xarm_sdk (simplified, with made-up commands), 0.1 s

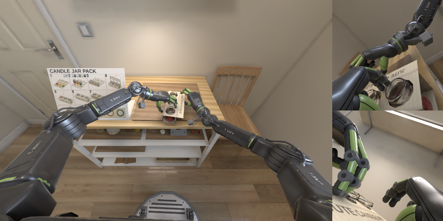R 661 -91 85, 77 43 -47, 41 23 88, 48, tips 14 15 125, 24 77 125, 6 77 125, -10 40 66, -21 39 60. L 572 6 72, 9 -34 -94, -20 92 -35, 73, tips 15 -3 125, 24 -91 126, 7 -91 125, -10 -40 66, -22 -39 60. Base. Head 2 46. Camera 102 2 533, 70 2 -71, 4 -100 0
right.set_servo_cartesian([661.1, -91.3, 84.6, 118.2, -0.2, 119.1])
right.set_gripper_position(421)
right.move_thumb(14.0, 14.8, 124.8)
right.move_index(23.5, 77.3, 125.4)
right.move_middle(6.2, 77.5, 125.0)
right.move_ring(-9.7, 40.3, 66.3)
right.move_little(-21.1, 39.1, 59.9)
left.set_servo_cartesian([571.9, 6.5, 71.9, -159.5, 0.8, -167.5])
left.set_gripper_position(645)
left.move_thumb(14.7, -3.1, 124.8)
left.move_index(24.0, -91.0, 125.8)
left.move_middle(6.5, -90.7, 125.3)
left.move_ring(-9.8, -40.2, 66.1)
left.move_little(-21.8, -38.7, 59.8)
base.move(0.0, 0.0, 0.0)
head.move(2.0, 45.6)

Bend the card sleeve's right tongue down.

right.set_servo_cartesian([662.8, -82.6, 90.3, 118.1, -0.2, 119.1])
right.set_gripper_position(423)
right.move_thumb(14.8, 15.1, 124.8)
right.move_index(23.5, 77.5, 125.4)
right.move_middle(6.2, 77.8, 124.8)
right.move_little(-21.0, 39.9, 59.3)
left.set_servo_cartesian([571.8, 8.9, 61.7, -161.2, 0.4, -167.3])
left.set_gripper_position(507)
left.move_thumb(14.7, -3.2, 124.8)
left.move_middle(5.6, -82.4, 126.1)
left.move_little(-21.6, -38.6, 59.9)
